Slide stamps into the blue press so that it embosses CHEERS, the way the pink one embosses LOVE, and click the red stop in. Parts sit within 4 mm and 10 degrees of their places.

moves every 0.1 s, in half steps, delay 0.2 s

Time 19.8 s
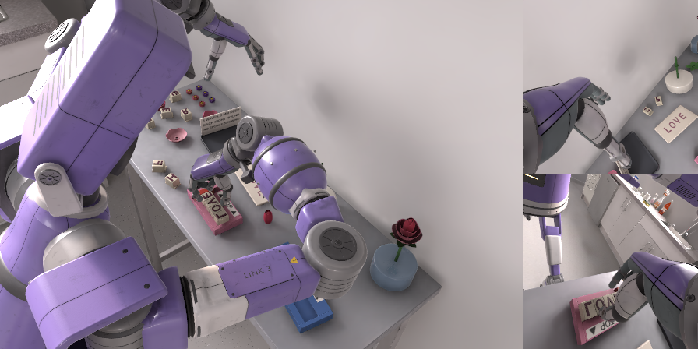C546 R469693422500600499404500529024t515520624i515574626m506544574r490540566e525648355 L484646470500600500404500474097t515512623i521394624m504394625r487393622e397635477

R424500577501538501500e458478569
R432508567501534501500
R447514555503526500500
R470516532503516500500
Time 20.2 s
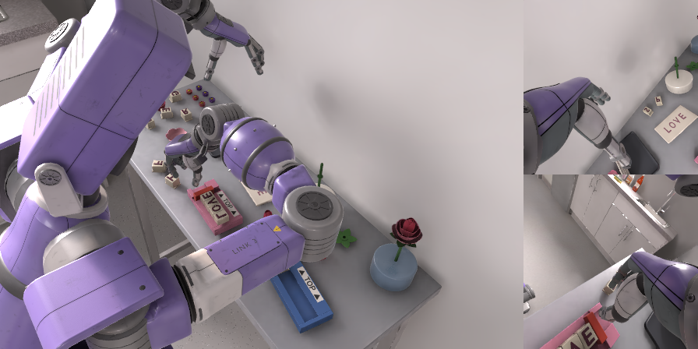C546 R455693436500600499414501551024t515520624i515574626m506544574r490540566e519645366 L484646470500600500404500474097t515512623i521394624m504394625r487393622e397635477

R489516514501508499500
R499512504
R500508500
R500504500
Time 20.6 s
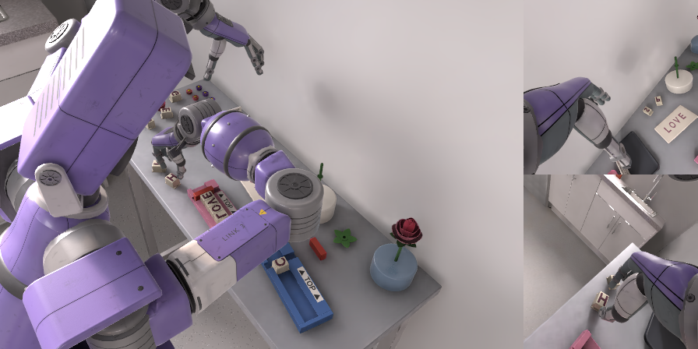C546 R447697444500600499421501562024t515520624i515574626m506544574r490540566e513645373 L484646470500600500404500474097t515512623i521394624m504394625r487393622e397635477

hold
hold
hold
R499506501t501503500i500497500
R497514500501502501500t501507499i500492499m500500498r500500498
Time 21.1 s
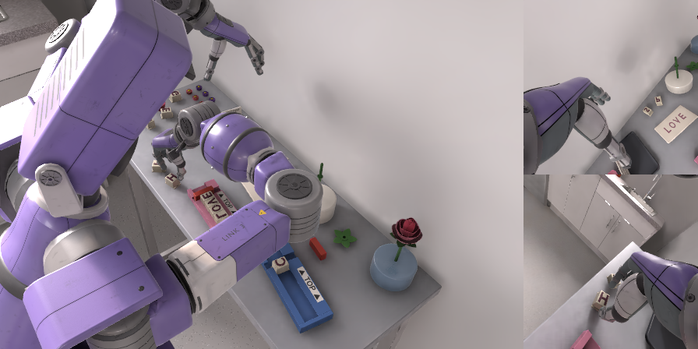C546 R447697444500600500421501562024t515520624i515574626m506544574r490540566e513645373 L484646470500600500404500474097t515512623i521394624m504394625r487393622e397635477

R497522500t501502500i500497500m500499500r500500499
R499526501t500501500i500498500m500500501r500500501
R499522501t500503500i500496500r500500501
R500516500
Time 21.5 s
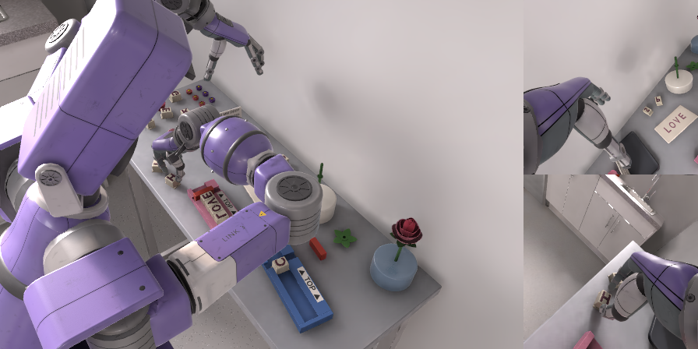C546 R447700444500600500422500562017t515524624i515569625m506543573r490540565e513647373 L484646470500600500404500474097t515512623i521394624m504394625r487393622e397635477

R500508500t500504500i500495500
Rt499500500i500499500
Rt500504499i500495499m500500499r500500499
R500500500t501509498i501491497m500500497r500500497
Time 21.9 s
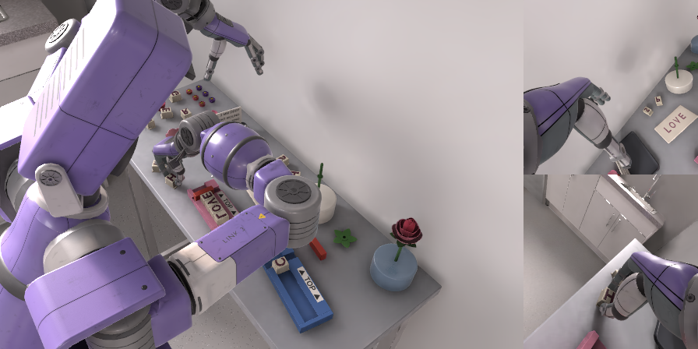C546 R446703444500600500422500562014t515526624i515567626m506544574r490540566e513649373 L484646470500600500404500474097t515512623i521394624m504394625r487393622e397635477

R500488500500498500500t501511498i501489497
R503472497500494500500m500500497r500500497
R513454487500486500500t501511497m500500497r500500497e509476492
R526442478500476500500m500500497
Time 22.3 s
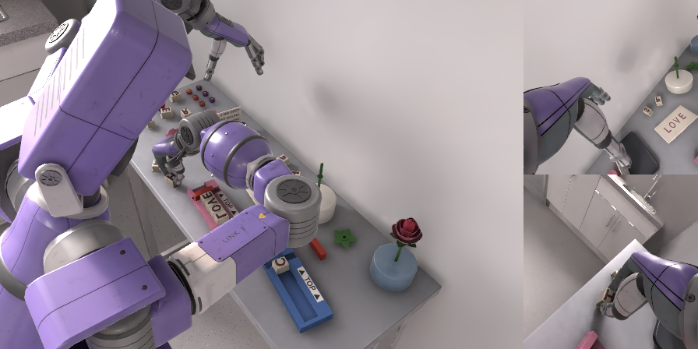C546 R447701444500600500421500561013t515527624i515565625m507544571r490540563e513648373 L484646470500600500404500474097t515512623i521394624m504394625r487393622e397635477

R546446458500470500500m500500497r500500497
R563456444500466500500
R574470433499462501500i502489497m500500497r500501497
R577480427497460500500e536506439
